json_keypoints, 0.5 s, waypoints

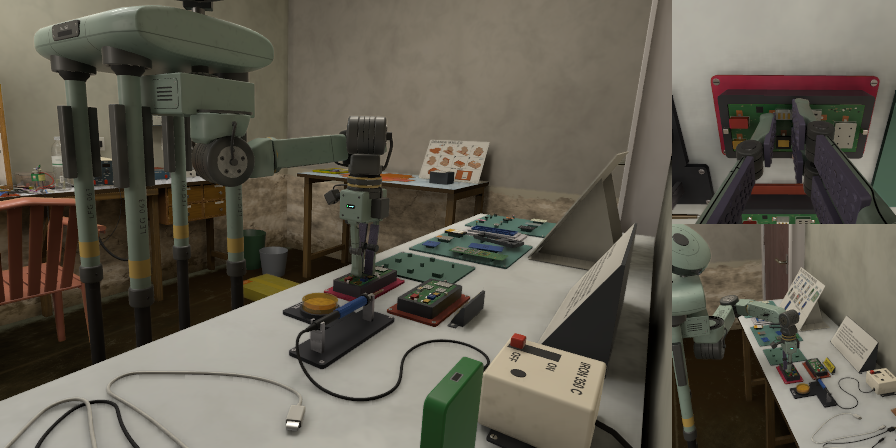R 577 34 41, 0 0 -100, 1 100 0, 13. Base. Camera 999 -647 289, -57 80 -21, 81 58 3
{"arm": {"points": [577.4, 34.0, 160.7, 576.8, 17.5, 40.7, 577.2, 50.9, 40.8]}, "base": [0.0, 0.0, 0.000]}

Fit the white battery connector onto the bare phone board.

{"arm": {"points": [577.5, 34.0, 159.8, 576.8, 10.0, 39.8, 577.3, 58.5, 39.8]}, "base": [0.0, 0.1, 0.000]}
